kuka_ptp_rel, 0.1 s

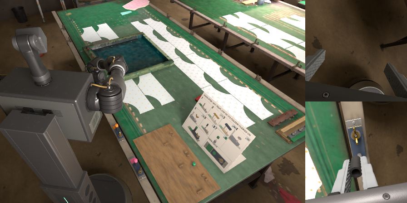R joints 79 -7 -110 59 -68 0 118, 541 6 878, 0 0 -100, -64 77 0, 18. L joints 56 79 -99 117 -18 -26 -71, 429 428 894, 50 -18 -85, 0 -98 20, 110. Torso joints 847. Base. Camera -552 -537 1960, 71 11 -70, 15 -99 -1

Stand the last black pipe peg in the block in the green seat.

R: PTP_REL {A1 -0.27, A2 -1.14, A3 -0.52, A4 -2.39, A5 0.25, A6 0.84, A7 -0.98}
R: GRIP(0.0)
L: PTP_REL {A1 -0.01, A2 0.00, A3 0.00, A4 -0.04, A5 0.03, A6 0.05, A7 -0.02}
